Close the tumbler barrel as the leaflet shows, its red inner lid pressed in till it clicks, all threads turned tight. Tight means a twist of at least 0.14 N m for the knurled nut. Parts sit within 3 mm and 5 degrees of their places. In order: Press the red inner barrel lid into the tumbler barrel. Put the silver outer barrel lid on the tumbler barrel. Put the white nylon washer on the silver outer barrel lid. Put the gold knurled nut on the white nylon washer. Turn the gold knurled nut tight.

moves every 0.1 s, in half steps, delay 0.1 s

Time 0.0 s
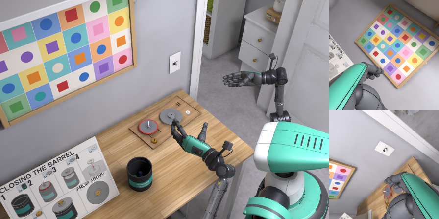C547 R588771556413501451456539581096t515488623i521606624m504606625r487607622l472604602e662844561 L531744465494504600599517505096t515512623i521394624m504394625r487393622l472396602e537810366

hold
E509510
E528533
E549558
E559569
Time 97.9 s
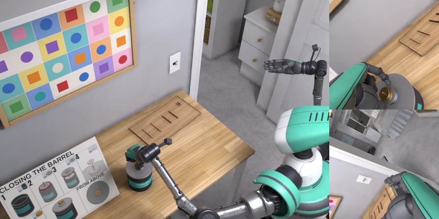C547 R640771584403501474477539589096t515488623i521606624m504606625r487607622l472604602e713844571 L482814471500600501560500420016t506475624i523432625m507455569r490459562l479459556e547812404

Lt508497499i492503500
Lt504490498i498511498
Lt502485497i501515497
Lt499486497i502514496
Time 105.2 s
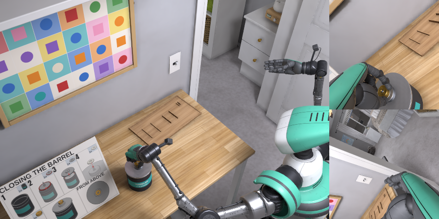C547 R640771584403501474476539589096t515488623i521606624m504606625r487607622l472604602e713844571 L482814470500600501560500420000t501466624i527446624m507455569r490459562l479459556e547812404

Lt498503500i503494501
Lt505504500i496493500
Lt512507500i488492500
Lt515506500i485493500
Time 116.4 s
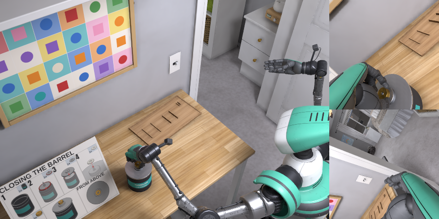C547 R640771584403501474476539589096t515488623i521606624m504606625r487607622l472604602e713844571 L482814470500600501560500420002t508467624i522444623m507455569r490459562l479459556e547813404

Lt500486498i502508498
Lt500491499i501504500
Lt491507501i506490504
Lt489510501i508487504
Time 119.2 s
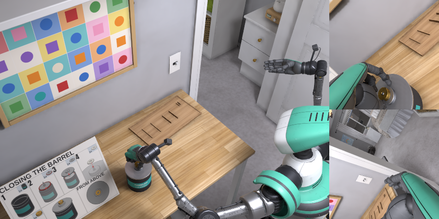C547 R640771584403501474477539589096t515488623i521606624m504606625r487607622l472604602e713844571 L482815471500600501560500420014t504474624i525433625m507455569r490459562l479459556e547813404

Lt511501500i490500500
Lt506493499i496508499
Lt503486497i500514497
Lt501485497i501514497
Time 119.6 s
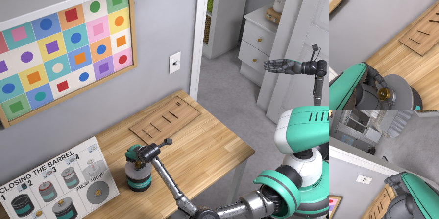C547 R640771584403501474477539589096t515488623i521606624m504606625r487607622l472604602e713844571 L482815471500600501560500420010t515471623i516437624m507455569r490459562l479459556e547813404

Lt498488497i502512496
Lt497489497
Lt497489497i503511496
Lt497491498i503507498
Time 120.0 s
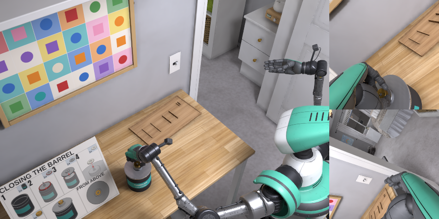C547 R640771584403501474477539589096t515488623i521606624m504606625r487607622l472604602e713844571 L482815471500600501560500420000t513465622i518445622m507455569r490459562l479459556e547813404

Lt497492498i503504499
Lt497493499
Lt496494499i502502500
Li502502500
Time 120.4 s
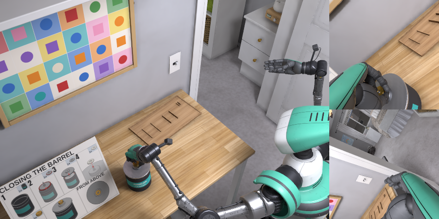C547 R640771584403501474476539589096t515488623i521606624m504606625r487607622l472604602e713844571 L482814471500600501560501420000t510459622i521449621m507455569r490459562l479459556e547813404

Lt497496499
Lt498502501i502496502
Lt493510502i504489503
Lt491514502i506485503
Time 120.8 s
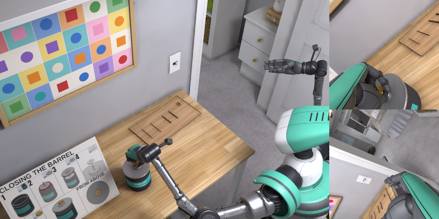C547 R640771584403501474476539589096t515488623i521606624m504606625r487607622l472604602e713844571 L482814471500600501560501420000t509463623i524446623m507455569r490459562l479459556e547813404

Lt493511501i503488502
Lt500507500i497492501
Lt508504499i491495500
Lt511503499i489497500
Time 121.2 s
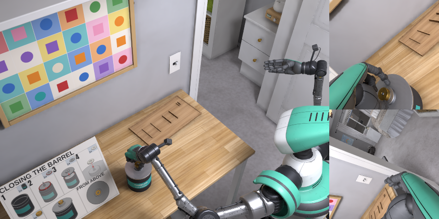C547 R640771584403501474477539589096t515488623i521606624m504606625r487607622l472604602e713844571 L482815471500600501560500420016t506475624i523432625m507455569r490459562l479459556e547813404

Lt499500500i501500500
Lt502500501i499499501m500501503r500500502l500500501
Lt504500500i496499500m499501505l500500502
Li494498500r500500502
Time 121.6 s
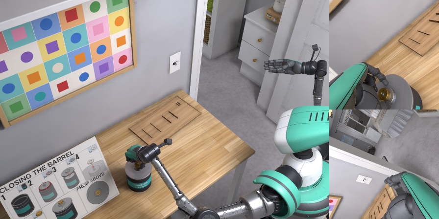C547 R640771584403501474477539589096t515488623i521606624m504606625r487607622l472604602e713844571 L482815471500600501560500420018t512476625i518431625m507456572r490459564l478459557e547813404

Lt504493500i497502500r500501502l501502503
Lt501496500i499504500m500500501r500501502
Lt501496500
Lt500498500i500505500
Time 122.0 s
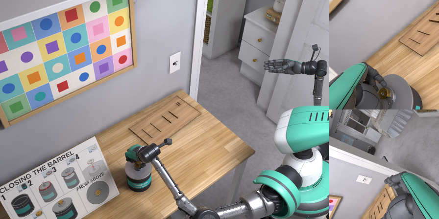C547 R640771584403501474477539589096t515488623i521606624m504606625r487607622l472604602e713844571 L482815471500600501560500420012t515472624i515433625m506457574r490460566l479461560e547813404

Lt500501500i500505500
L500500500t500501500i501505500
Lt500499500i500502500
Lt501494499i501505499m500500499r500500499l500499499
Lt500494499i500505498m500500497r500500497l500500497
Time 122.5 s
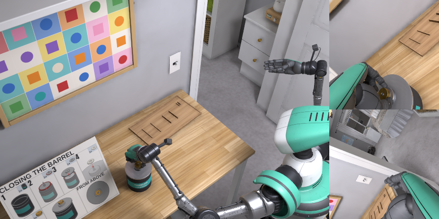C547 R640771584403501474477539589096t515488623i521606624m504606625r487607622l472604602e713844571 L482815471500600501560500420010t515472624i515436626m506457574r490460566l479461560e547813404

Lt500493499i501506498
Lt500494499m500500497r500500497l500500497
Lm500500497r500500497
Lm500500497l500499498
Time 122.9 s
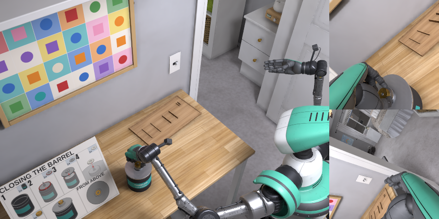C547 R640771584403501474477539589096t515488623i521606624m504606625r487607622l472604602e713844571 L482815471500600501560500420009t515471625i516437625m506456570r490460562l479461556e547813404

Lm500500497r500499498
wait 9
Lm500500501r500500501l500500501
Lt500504500i500496500m500500502r500500502l500500502
Lt500505500i500495500m500500503r500500503
Lm500500503r500500503l500500502
